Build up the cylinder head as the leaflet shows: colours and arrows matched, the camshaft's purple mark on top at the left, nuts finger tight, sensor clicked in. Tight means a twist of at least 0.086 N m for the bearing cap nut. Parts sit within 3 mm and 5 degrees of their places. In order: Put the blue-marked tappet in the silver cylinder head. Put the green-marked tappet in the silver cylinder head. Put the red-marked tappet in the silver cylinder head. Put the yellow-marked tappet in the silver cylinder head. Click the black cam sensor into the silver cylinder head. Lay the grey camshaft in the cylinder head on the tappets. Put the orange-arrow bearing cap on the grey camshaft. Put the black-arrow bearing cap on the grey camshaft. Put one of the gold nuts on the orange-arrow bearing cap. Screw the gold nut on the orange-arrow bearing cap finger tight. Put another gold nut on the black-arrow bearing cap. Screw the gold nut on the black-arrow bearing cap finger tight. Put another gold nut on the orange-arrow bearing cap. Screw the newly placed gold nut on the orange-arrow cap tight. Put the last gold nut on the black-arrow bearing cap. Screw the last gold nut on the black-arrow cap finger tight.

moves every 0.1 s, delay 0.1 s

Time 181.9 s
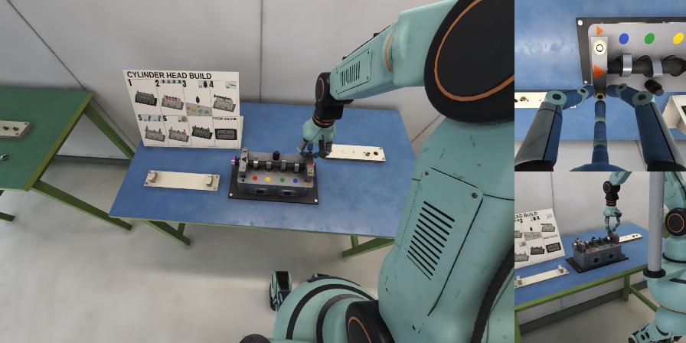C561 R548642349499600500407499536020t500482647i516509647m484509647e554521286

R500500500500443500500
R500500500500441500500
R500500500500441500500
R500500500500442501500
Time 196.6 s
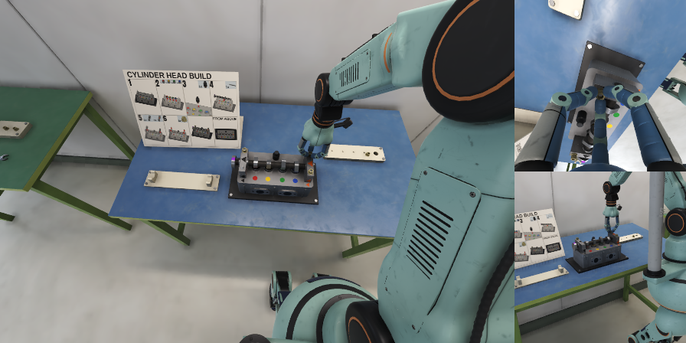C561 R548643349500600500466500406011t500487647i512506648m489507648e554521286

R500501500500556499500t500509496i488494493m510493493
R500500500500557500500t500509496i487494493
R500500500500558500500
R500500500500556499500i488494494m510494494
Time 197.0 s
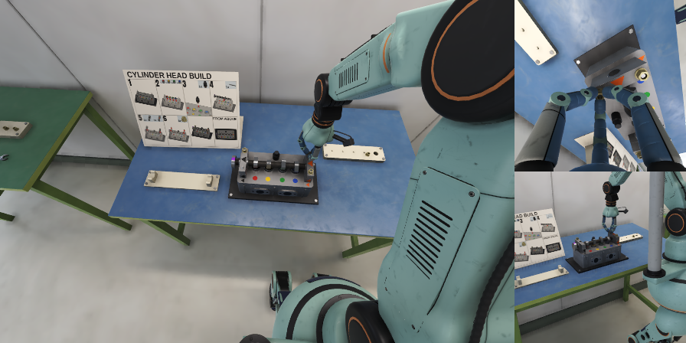C561 R548643348500600500403500474008t500487646i511506646m490506646e554521286

R500500500500557499500
R500500500500557499500i489494494
R500500500500557500500
R500500500500557500500
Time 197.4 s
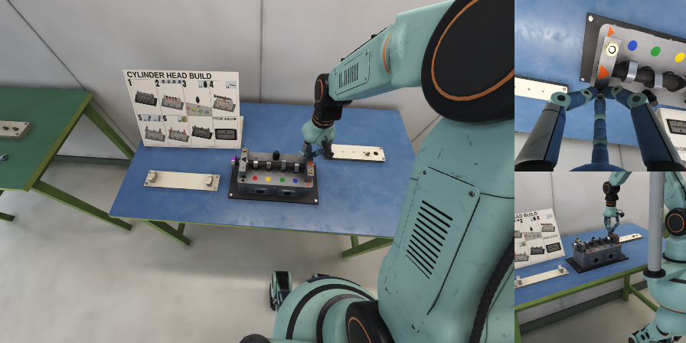C561 R548643349500600500417500556008t500488646i510506647m489506647e554521286

R500500500500557499500
R500500500500557499500
R500500500500557499500
R500500499500557500500
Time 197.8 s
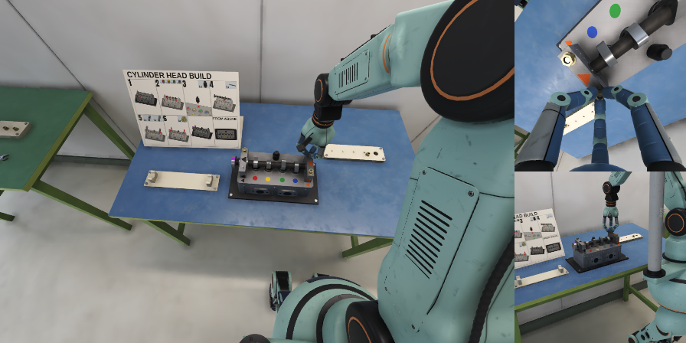C561 R548643349500600500489500599008t500488646i510506647m489506647e554521286

R499500499501557500500
R500500500501558499500
R500500500500557499500m511493493
R500500500500557500500
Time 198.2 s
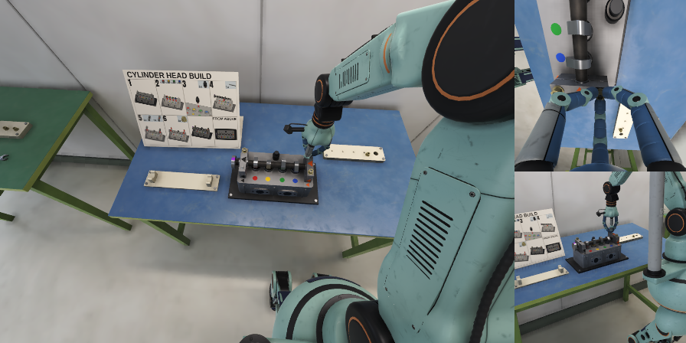C561 R548643348500600500560500580008t500488646i510506647m489506647e554521286

R500500500500557500500
R499500500500558499500
R499500500500557499500
R500500500500556499500
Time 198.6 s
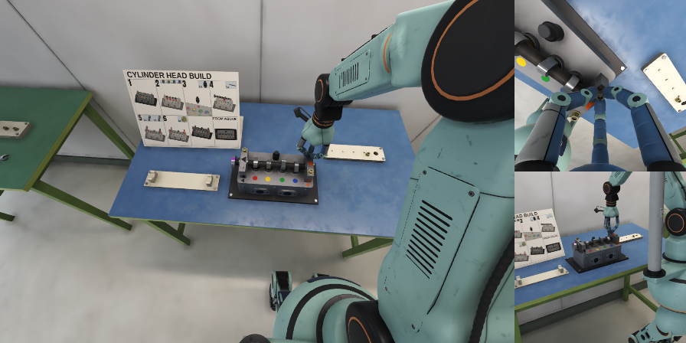C561 R548643349500600500600500495008t500488646i510506647m489506646e554521286

R500500500500553499500
R500500500500534500500
R500499500500512500500
Rt500507497i491495495m509493494
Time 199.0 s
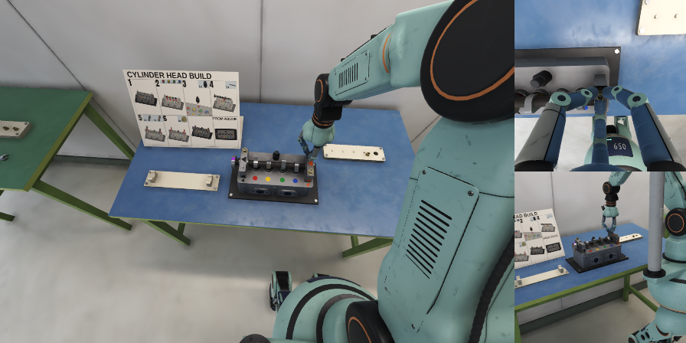C561 R548643349500600500580500440008t500488646i510506647m489506646e554521286

R499500500t500505498i493496496m507494496
Rt500504498i494497497m506496497
R500499500500498500500t500501499i498499499m502499499
R500499500500492500500t500499500i501500500m499501500
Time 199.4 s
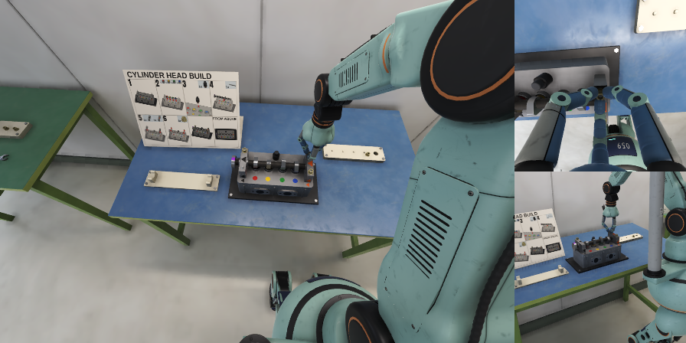C561 R548643349500600500579500439009t500488646i511507647m489506647e554521286

R500500500500473500500t500497500i502501500m497502500
R500500500500453501500t500495500i504502500m496502500
R500500500500444501500t500496500
R500500500500442501500t500498500m498501500
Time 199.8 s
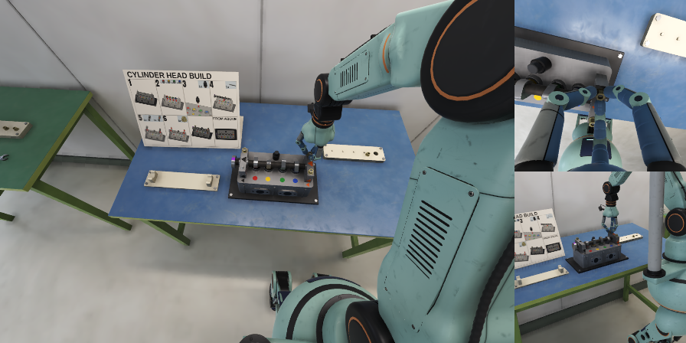C561 R548643349500600500599500484017t500483646i514508647m486508647e554521286

R500500500500442501500i502501500m499501500
R500500500500442501500
R500500500500441500500t500499500
R500500500500442500500
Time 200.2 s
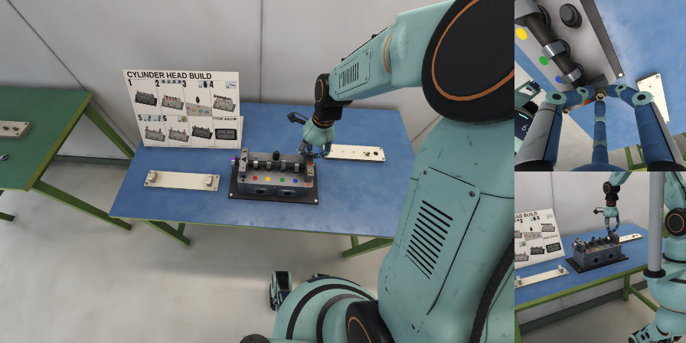C561 R548643348500600500582500557020t500482646i516509647m484509647e554521286

R500500500500443501500
R500500500499442501500
R500500500499441500500
R500500500500442501500
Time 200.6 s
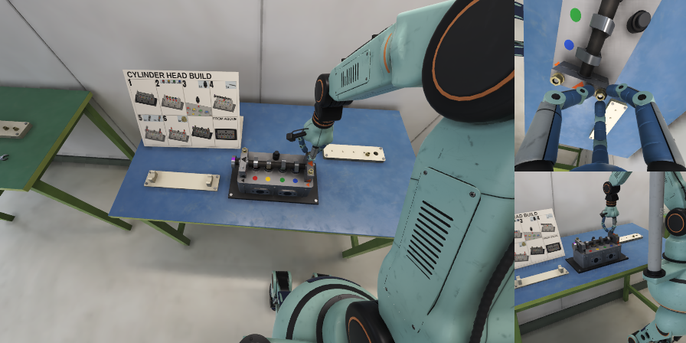C561 R548643348500600500509500600021t500481646i516509647m484509647e554521286

R500500500500442501500
R500500500500442500500
R500500500500442500500
R500500500500442501500
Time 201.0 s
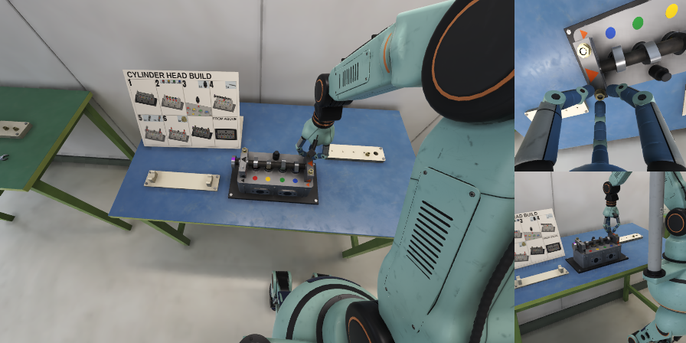C561 R548643348500600500429500571021t500481646i516509647m484509647e554521286

R500500500500442501500
R500500500500442500500
R500500500500442500500
R500500500499442500500
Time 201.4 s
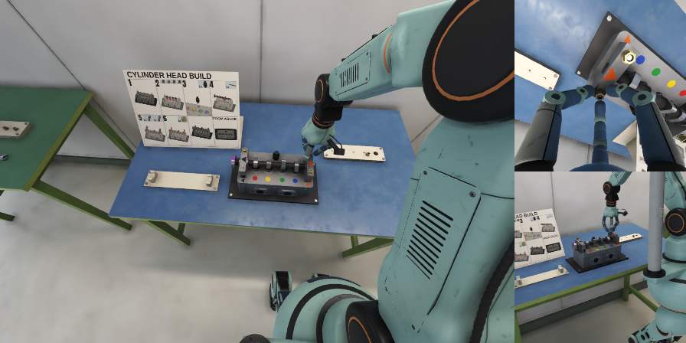C561 R548643348500600500400500491021t500481646i516509647m484509647e554521286

R500500500500443501500
R500500500500443501500
R500500500500442500500
R500500500500445500500
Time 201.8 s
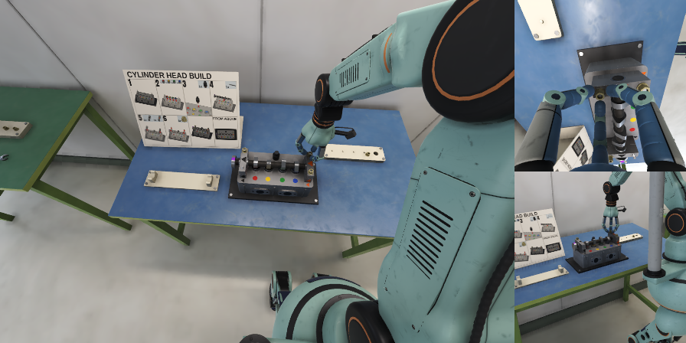C561 R548643348500600500452500412021t500481646i516509647m484509647e554521286

R500500500500466501500
hold
hold
hold
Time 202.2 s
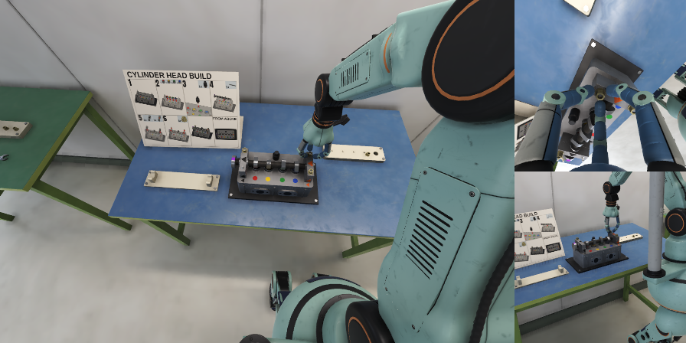C561 R548643348500600500491500400021t500481646i516509647m484509647e554521286

Rt500505500i495497500m505497500
hold
Rt500505500i495497499m505497499
Rt500505500i495497499m505497499
Rt500501500i499499499m501500499
